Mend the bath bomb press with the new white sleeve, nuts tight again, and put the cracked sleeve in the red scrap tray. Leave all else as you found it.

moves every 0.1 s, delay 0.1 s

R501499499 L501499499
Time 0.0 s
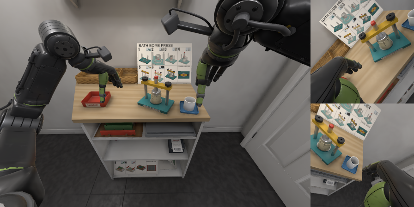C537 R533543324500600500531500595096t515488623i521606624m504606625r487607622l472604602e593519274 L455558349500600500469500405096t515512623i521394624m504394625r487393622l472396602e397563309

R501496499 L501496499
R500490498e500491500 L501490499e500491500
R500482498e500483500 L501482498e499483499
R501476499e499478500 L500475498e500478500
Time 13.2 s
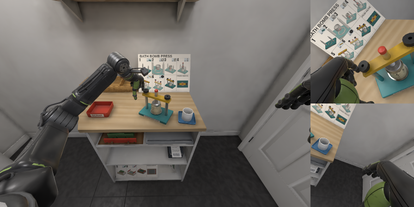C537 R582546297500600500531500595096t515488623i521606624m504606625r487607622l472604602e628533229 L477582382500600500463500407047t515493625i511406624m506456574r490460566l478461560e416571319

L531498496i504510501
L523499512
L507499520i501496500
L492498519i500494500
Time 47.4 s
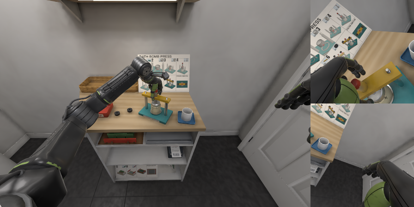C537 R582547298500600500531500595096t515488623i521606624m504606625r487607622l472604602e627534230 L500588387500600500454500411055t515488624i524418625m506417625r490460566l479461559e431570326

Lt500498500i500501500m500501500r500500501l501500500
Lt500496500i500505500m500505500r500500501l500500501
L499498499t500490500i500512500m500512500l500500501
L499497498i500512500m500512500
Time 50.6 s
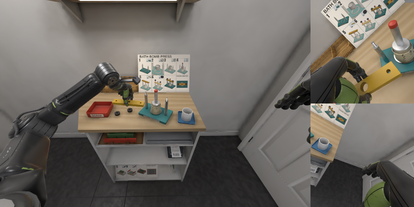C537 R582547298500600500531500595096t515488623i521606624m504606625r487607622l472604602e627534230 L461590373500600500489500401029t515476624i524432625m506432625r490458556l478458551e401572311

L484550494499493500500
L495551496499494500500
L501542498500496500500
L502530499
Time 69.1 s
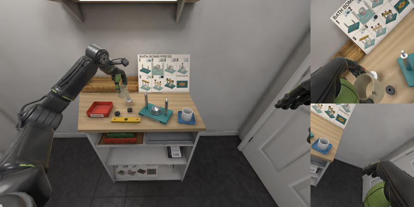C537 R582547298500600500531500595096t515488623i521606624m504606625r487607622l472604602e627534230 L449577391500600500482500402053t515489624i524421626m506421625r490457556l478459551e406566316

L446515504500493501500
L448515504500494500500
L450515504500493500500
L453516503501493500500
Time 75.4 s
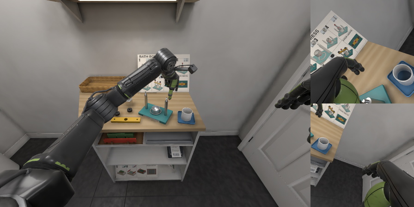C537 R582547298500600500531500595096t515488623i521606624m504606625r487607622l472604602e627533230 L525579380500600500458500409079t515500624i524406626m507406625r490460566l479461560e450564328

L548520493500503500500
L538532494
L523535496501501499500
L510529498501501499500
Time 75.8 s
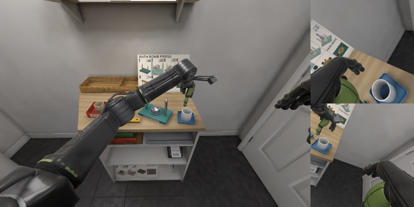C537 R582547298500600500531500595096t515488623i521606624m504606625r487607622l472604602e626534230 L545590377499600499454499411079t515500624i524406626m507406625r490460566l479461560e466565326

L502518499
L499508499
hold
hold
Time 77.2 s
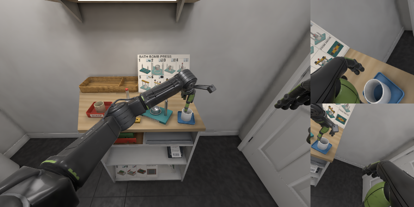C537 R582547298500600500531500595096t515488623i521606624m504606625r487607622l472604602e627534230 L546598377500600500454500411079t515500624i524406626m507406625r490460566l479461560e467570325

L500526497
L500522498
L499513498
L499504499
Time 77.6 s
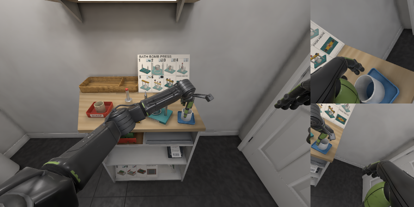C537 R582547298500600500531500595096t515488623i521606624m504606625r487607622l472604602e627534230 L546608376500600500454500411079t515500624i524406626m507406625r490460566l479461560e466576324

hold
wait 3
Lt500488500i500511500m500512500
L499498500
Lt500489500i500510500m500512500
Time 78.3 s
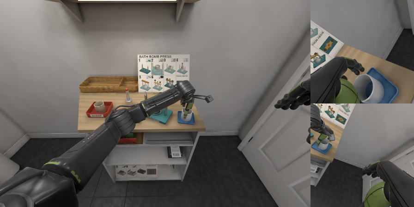C537 R582547298500600500531500595096t515488623i521606624m504606625r487607622l472604602e627534230 L546609377500600500454500411073t515498624i524409626m507409625r490460566l479461560e466577324

Lt500490500i500511500m500512500
L498498499t500501500i500503500m500501500
L498498500t500493500m500502499r500500499l500500499
Lt501484498i499502499m500504498r500500497l500500497
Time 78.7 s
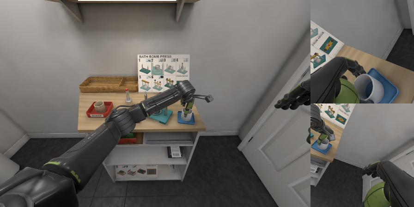C537 R582547298500600500531500595096t515488623i521606624m504606625r487607622l472604602e627534230 L546608377500600500453500411055t515490625i524421626m507420626r490460566l479461560e466576324

Lt501479497i499506499m500508498l501500497
Lt501482498i499508499r500500497
Lt501482498i499511499m499513498r500500497l501499497
L498497499
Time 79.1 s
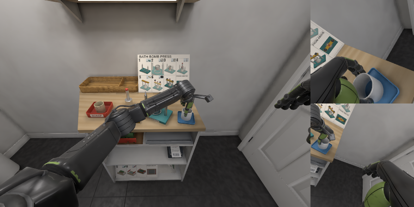C537 R582547298500600500531500595096t515488623i521606624m504606625r487607622l472604602e627534230 L546608377500600500454500411053t515487624i524419625m507418625r490460563l479461557e466576324

L499489499t501481497m500512498r500500497l500500498e500492502
L499478499t501480497r500499497l500500498
L499465499
L499455499i499509499r500499498l500499498
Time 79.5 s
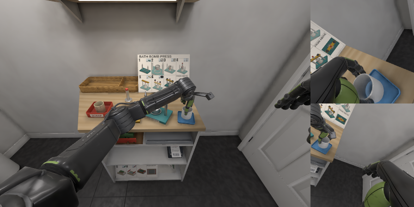C537 R582547298500600500531500595096t515488623i521606624m504606625r487607622l472604602e627533230 L546604377500600500454500411053t515488625i524420625m506420626r490460559l479460554e466573325

L495450500
L489450501
L478455503r500499499l500499499
L467461506
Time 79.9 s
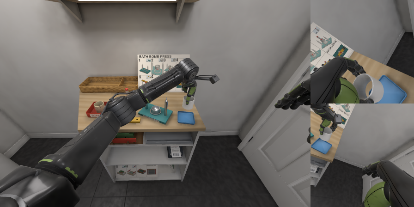C537 R582547298500600500531500595096t515488623i521606624m504606625r487607622l472604602e627533230 L544584377500600500453500411053t515488625i524420625m507420626r490459557l479459552e467563326

L458469508e472486506
L453475509r499499499
L451481511
L450486512
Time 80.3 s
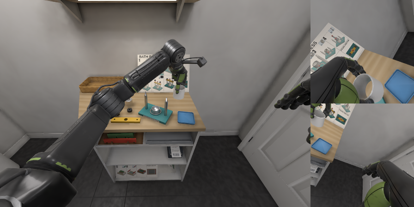C537 R582547298500600500531500595096t515488623i521606624m504606625r487607622l472604602e627533230 L528571381500600501454500411053t515488625i524420625m507420626r490458556l478458551e456557328

L449494511
L451504510
L462522508
L474538506
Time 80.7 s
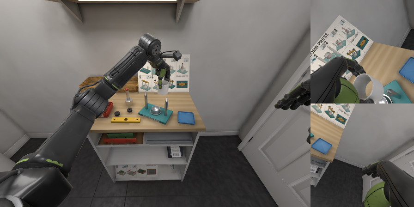C537 R582547298500600500531500595096t515488623i521606624m504606625r487607622l472604602e627534230 L507568386500600501454500411053t515488625i524420625m507420626r490458556l478458551e441559328

L486546503e480525494
L495545500
L500536498
L500524498
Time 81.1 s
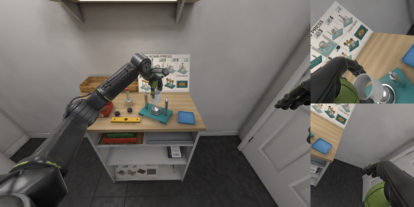C537 R582547298500600500531500595096t515488623i521606624m504606625r487607622l472604602e627534230 L500586387500600500453500411053t515488625i524420625m507420626r490458556l478458551e432570326

L500511498
hold
hold
L499499499
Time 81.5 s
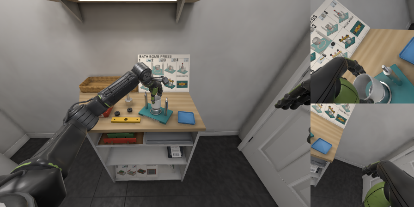C537 R582547298500600500531500595096t515488623i521606624m504606625r487607622l472604602e627534230 L501593387500600500454500411053t515488625i524420625m507420626r490458556l478458551e431573325

L499499499
hold
L500499499
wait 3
L499500498
L498503497500500501500
L497506497
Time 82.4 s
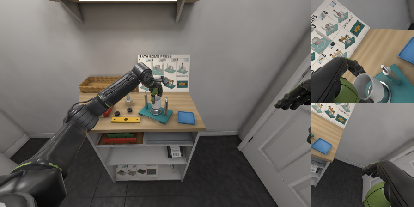C537 R582547298500600500531500595096t515488623i521606624m504606625r487607622l472604602e627534230 L501594387500600500454500411053t515488625i524420625m507420626r490458556l478458551e431574325

L498506498
L499506499501500500500
L500506499
L499507499
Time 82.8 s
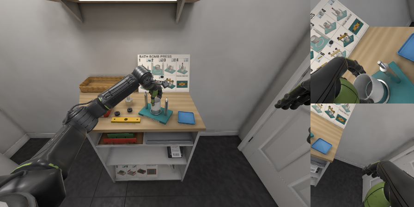C537 R582547298500600500531500595096t515488623i521606624m504606625r487607622l472604602e627534230 L500597386499600501454500411053t515488625i524420625m507420626r490458556l478458551e430575324

L499508499
L499509499
L499509499
L499508499
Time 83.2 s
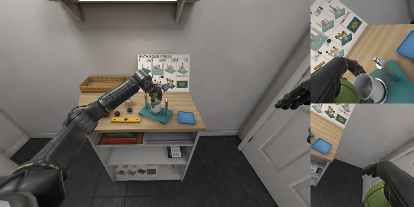C537 R582547298500600500531500595096t515488623i521606624m504606625r487607622l472604602e627534230 L500601386499600501453500411053t515488625i524420625m507420626r490458556l478458551e430577324

L499507499
L500505499
L500504499
L499503499
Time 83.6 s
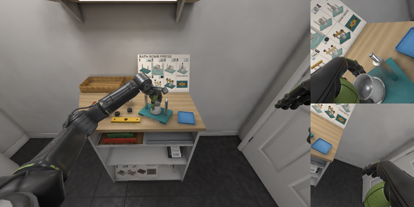C537 R582547298500600500531500595096t515488623i521606624m504606625r487607622l472604602e627534230 L500604386499600501453500411053t515488625i524420625m507420626r490458556l478458551e429579323

L499502499
L499502499
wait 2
L499499500
hold
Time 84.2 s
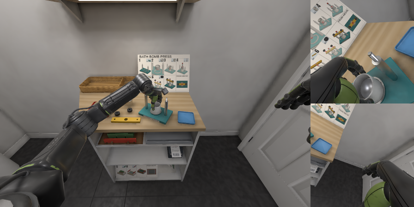C537 R582547298500600500531500595096t515488623i521606624m504606625r487607622l472604602e627534230 L500605387499600501454500411053t515488624i524420625m507420626r490458556l478458551e429579323

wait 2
Lt501482498m500509498r500499500
L499500499t500492499i500504499m500504499
L499501498t500501500i500499500m500499500r500501500
Lt500503500i500497500m500498500r500501500
L499501499t500504500i500496500m500496500
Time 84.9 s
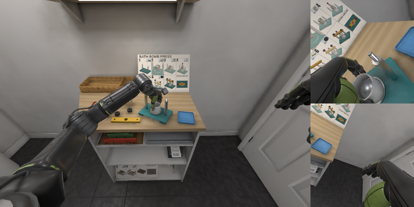C537 R582547298500600500531500595096t515488623i521606624m504606625r487607622l472604602e627534230 L500605386499600501454500411056t515489624i524419625m507418626r490458556l478458551e429579323

Lt500512500i500487500m500487500r500501502l500501502
Lt500510500i500489500r500501506l500501503
Lm500493500l501503504
Ll501501505
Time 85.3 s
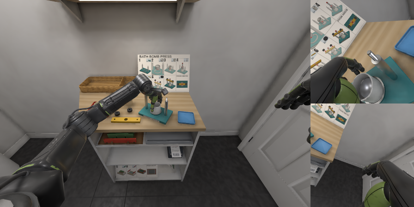C537 R582547298500600500531500595096t515488623i521606624m504606625r487607622l472604602e627534230 L500605386499600501454500411078t515500625i524407625m507406626r490459560l478459554e429580323

L500498499r500500502
L500497499r500500502l500500503
L499490499r500500502
L498481499t500499500r500500502
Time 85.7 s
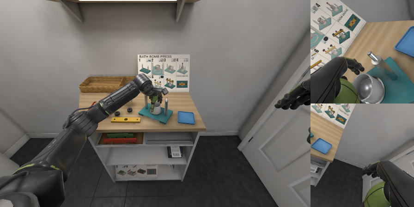C537 R582547298500600500531500595096t515488623i521606624m504606625r487607622l472604602e627534230 L500605386499600501454500411080t515501624i524406625m507406626r490459564l478461558e429579323

L492473503500498500500r500500502
L484469508500495500500l501500501
L472474514500493500500
L461482520499492500500
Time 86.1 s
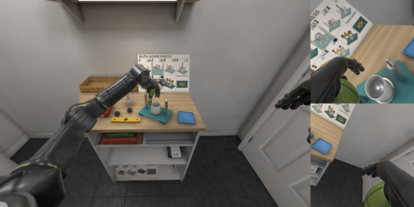C537 R582547298500600500531500595096t515488623i521606624m504606625r487607622l472604602e627534230 L496593389499600501458500409079t515500624i524406625m507406626r490459566l479461559e429575324

L455487523499491500500
L454488524500491499500
L454487524500491499500
L452486525500491500500
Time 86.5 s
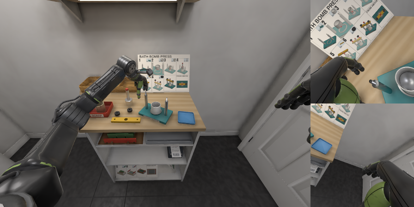C537 R582547298500600500531500595096t515488623i521606624m504606625r487607622l472604602e627534230 L477588399500600500470500405079t515500624i524406625m507406626r490459566l479461560e424570324

L454487524500491500500
L457488523501491500500e495483501
L466490518501493500500e498486501
L476492513501495501500
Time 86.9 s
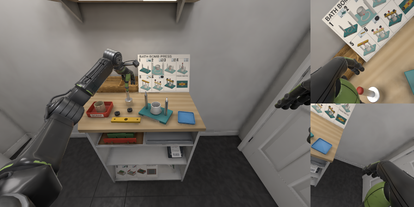C537 R582547298500600500531500595096t515488623i521606624m504606625r487607622l472604602e627533230 L458583410500600499483499401079t515500624i524406625m507406626r490459566l479461560e421564324

L487495507
L495498502500499500500
hold
hold
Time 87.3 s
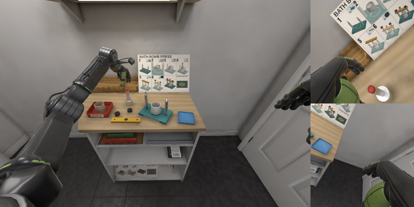C537 R582547298500600500531500595096t515488623i521606624m504606625r487607622l472604602e627534230 L453582413500600499486499401079t515500624i524406625m507406626r490459566l479461560e422562324

hold
hold
hold
L501499499
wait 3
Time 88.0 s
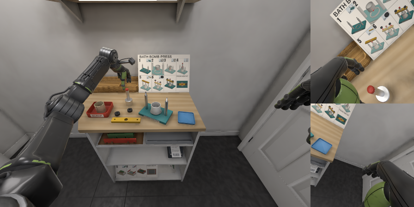C537 R582547298500600500531500595096t515488623i521606624m504606625r487607622l472604602e627534230 L453582413500600499486499401079t515500624i524406625m507406626r490459566l479461560e422562324

L499508499t500492500i500509500m500508500
L499520499t500488500i500512500m500511500
L498533500t500488500i500512500m500512500
L499540500t500489500i500512500m500512500
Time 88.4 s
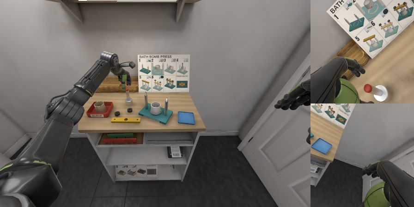C537 R582547298500600500531500595096t515488623i521606624m504606625r487607622l472604602e627534230 L453588413500600499486499401060t515491624i524416625m507415626r490459566l479461560e421565324

L499535499t500490500i500505500m500511500
L500524498501500500500i500505500m500506500
L500511498t500498500i500504500m500503500
L500503498t500501500i499501500m500502500
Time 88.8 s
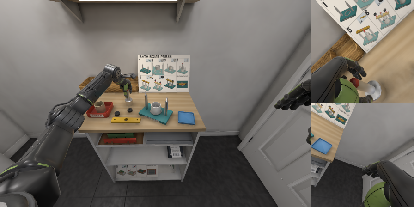C537 R582547298500600500531500595096t515488623i521606624m504606625r487607622l472604602e627534230 L453602413500600500486500401040t515480624i524425625m507426626r490459566l479461560e419572321

Lt500495499i499503500m500504499r500500499l500500499
Lt499500500i500501500m500501500r500501500l499500500
Lt500494499i500504499m500503499r500500499l500500499
L500499499t500496500i500505500m500505500r500500501l500500501
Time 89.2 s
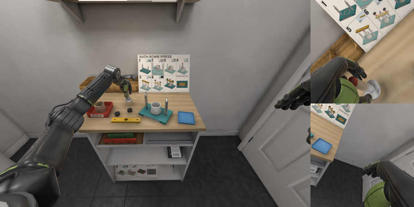C537 R582547298500600500531500595096t515488623i521606624m504606625r487607622l472604602e627534230 L453602413500600500486500401035t515479624i524428625m507429625r490460566l478461559e419573321

L500500499l501500500
Lt500497500i500503500m500504500
Lt500497500i500505500m500505500
Lt500497500m500505500
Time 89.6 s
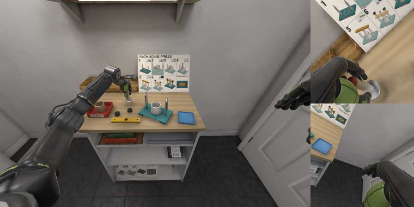C537 R582547298500600500531500595096t515488623i521606624m504606625r487607622l472604602e627534230 L453603413500600500486500401025t515474624i523433625m506435625r490460566l479461559e419573321

Lt500497500i500504500m500505500
Lt500497500i500505500m500505500
Lt500497500i500505500m500505500
Lt500496500i500505500m500500499
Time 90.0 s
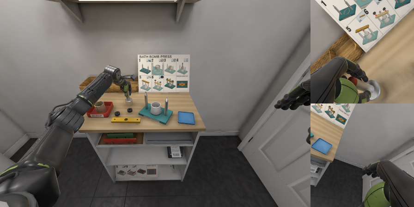C537 R582547298500600500531500595096t515488623i521606624m504606625r487607622l472604602e627534230 L453603413500600500486500401016t516471624i524439625m507440626r490460566l479461559e419573321

Lt499501500i500505500m500499499
Lt500496499i500502499m500504498r500500499
Lt501490497i499504498m499508498r500500497l500500498
Lt501487497i499504498m499508498
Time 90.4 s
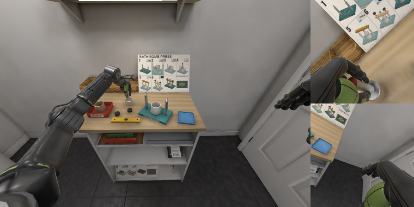C537 R582547298500600500531500595096t515488623i521606624m504606625r487607622l472604602e627534230 L453603413500600500486500401014t515470624i524442625m507441625r490460566l479461559e419573321

Lt501488497r500500497l501500497
Lr500500497
Lr500500497l501499497
Lr500500497
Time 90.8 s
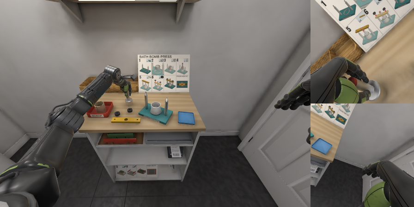C537 R582547298500600500531500595096t515488623i521606624m504606625r487607622l472604602e627534230 L453603413500600500486500401012t515469624i524442625m506441625r490460562l479461556e419573321

hold
Lr500499497l500500498
hold
L500497500
L500489500r499499498l500499499
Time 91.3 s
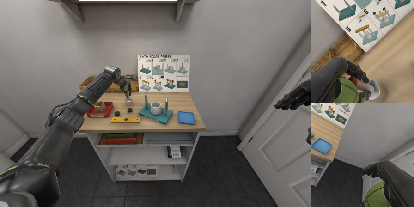C537 R582547298500600500531500595096t515488623i521606624m504606625r487607622l472604602e627534230 L453603413500600500486500401012t515469624i524442625m506441625r490459558l479460553e419573321

L500477500
L500462499500501500500t501487496i499505498m500508497l500499499
L501452497t501485495i499506498m500509496r500499499l500499499
L508448493500502500500t501484495i498507498
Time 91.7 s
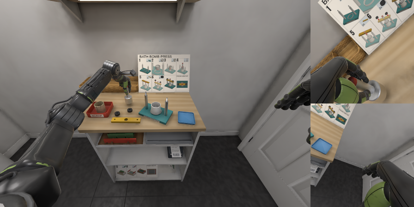C537 R582547298500600500531500595096t515488623i521606624m504606625r487607622l472604602e627534230 L453595413500600500485500401012t516469624i524442625m506441626r490458557l478459552e420569322

L517451489r500499499e508475505
L527457484500503500500
L533463480500503501500i499507497
L539469477500503500500
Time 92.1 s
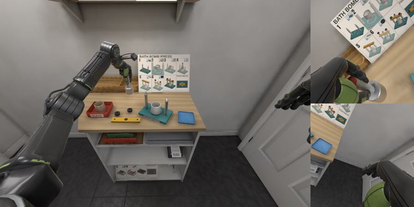C537 R582547298500600500531500595096t515488623i521606624m504606625r487607622l472604602e627533230 L459574409500600500483500402012t516469624i523442625m506441626r490457556l478458551e423559325

L542474476500503500500
L544477475500504500500
L545480474500504500500
L545483473500504500500
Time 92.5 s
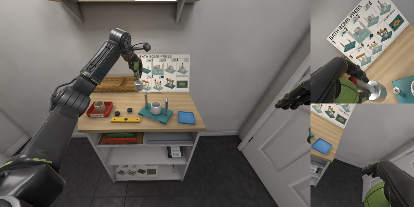C537 R582547298500600500531500595096t515488623i521606624m504606625r487607622l472604602e627533230 L477563399499600500478500403011t516469624i524442625m506441626r490457556l478458551e430555327

L543488474500504500500
L539505477500504500500
L532524482499503500500
L518538491499502500500e499521499
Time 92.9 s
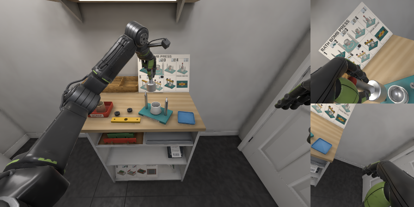C537 R582547298500600500531500595096t515488623i521606624m504606625r487607622l472604602e627533230 L496560389499600501472500404011t516469624i524442625m506442626r490457556l478458551e438555328

L505542499500502499500
L498535501
L497524500
L499510499
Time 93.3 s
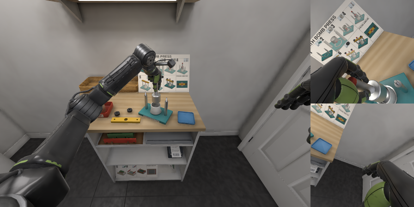C537 R582547298500600500531500595096t515488623i521606624m504606625r487607622l472604602e627534230 L500577387499600500470500405011t516469624i524442625m506441626r490457556l478458551e436565327

hold
hold
L499498499
hold
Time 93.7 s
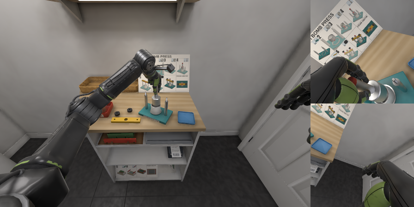C537 R582547298500600500531500595096t515488623i521606624m504606625r487607622l472604602e627534230 L500580387500600500470500405011t516469624i524442625m506441626r490457556l478458551e435567327

hold
L498498499
hold
hold
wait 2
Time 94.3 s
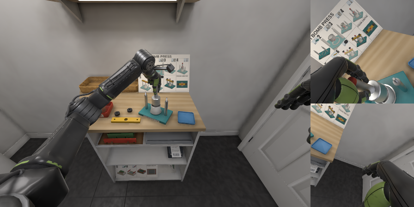C537 R582547298500600500531500595096t515488623i521606624m504606625r487607622l472604602e627534230 L500580387500600500470500405011t516469624i524442625m506441626r490457556l478458551e435567327

L498500498501500500500
L498502498502500500500
L499503499
L500504499
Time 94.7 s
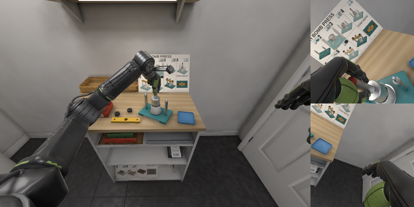C537 R582547298500600500531500595096t515488623i521606624m504606625r487607622l472604602e627534230 L500581387500600502470501405011t516469624i524442625m506441626r490457556l478458551e434567327

L500505499
L499505499
L499506499
L499507499
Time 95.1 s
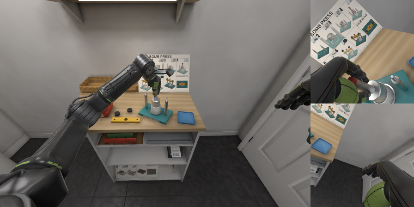C537 R582547298500600500531500595096t515488623i521606624m504606625r487607622l472604602e627534230 L500584387500600502470501405011t516469624i524442625m506441626r490457556l478458551e434569326

L499508499
L499507499
L500505499
L500504499
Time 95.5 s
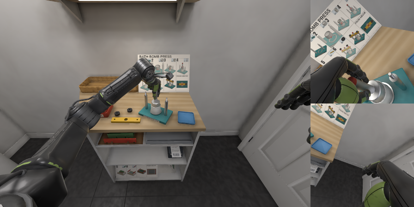C537 R582547298500600500531500595096t515488623i521606624m504606625r487607622l472604602e627534230 L500588387500600502470501405011t516469624i524442625m506441626r490457556l478458551e433571326

L499504498
L499503499
L499501499
hold
